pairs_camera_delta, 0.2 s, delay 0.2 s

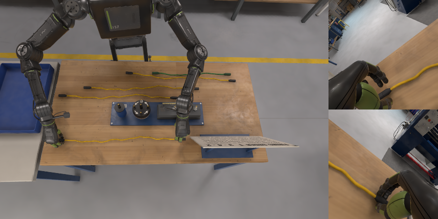R -575 170 1079, -5 37 93, 3 93 -37, 11, tips 16 33 125, 24 59 125, 7 60 125, -10 41 58, -21 40 53. L 73 136 1081, -5 38 92, -3 -93 38, 30, tips 15 -24 124, 24 -69 125, 6 -69 125, -10 -40 66, -22 -39 59. Base. Camera 1111, 6 -37 -93

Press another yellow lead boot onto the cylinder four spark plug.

R: position x=-27 y=-1 z=-4 rotation rx=+0.1 ry=+0.1 rz=+0.0 grip=-11 thumb thumb_x=+1 thumb_y=+18 thumb_z=-6 index index_x=-2 index_y=-8 index_z=-3 middle middle_x=-1 middle_y=-8 middle_z=-3 ring ring_x=+0 ring_y=+1 ring_z=-2 little little_x=+0 little_y=+1 little_z=-2 | L: position x=-1 y=+0 z=+0 grip=-1 thumb thumb_x=+0 thumb_y=+0 thumb_z=+0 index index_x=+0 index_y=+1 index_z=+0 middle middle_x=+0 middle_y=+0 middle_z=+0 ring ring_x=+0 ring_y=+0 ring_z=+0 little little_x=+0 little_y=+0 little_z=+0 | base forward=+0 left=+0 turn_left=+0.0
